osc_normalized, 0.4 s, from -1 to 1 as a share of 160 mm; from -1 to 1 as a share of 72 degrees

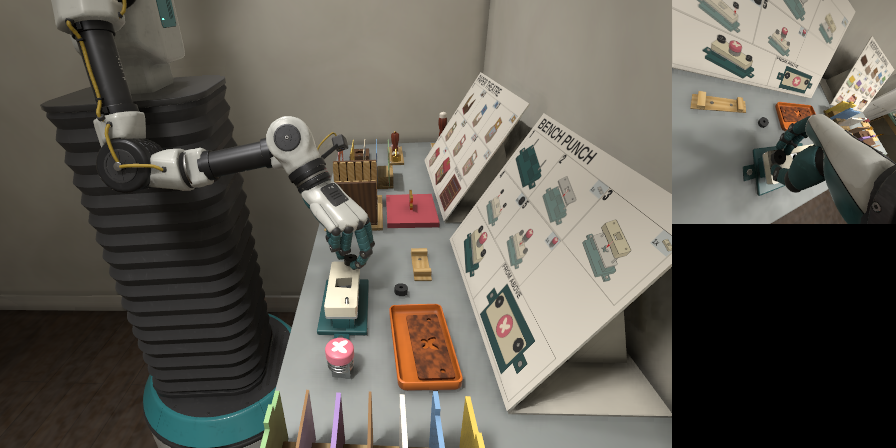R 435 -393 72, -1 0 -100, 74 -67 0, 23, tips 16 28 124, 24 66 125, 6 65 125, -10 43 56, -22 41 51. Base. Camera 439 -998 460, -3 88 -47, 100 0 -7

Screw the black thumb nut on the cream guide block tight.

[-0.001, -0.008, -0.001, -0.001, 0.002, 0.579, 0.46, -0.006, -0.006, 0.000, 0.000, 0.000, 0.000, 0.000, 0.007, 0.000, 0.001, -0.006, 0.021, 0.003, -0.011, 0.029, 0.000, 0.000, 0.000]
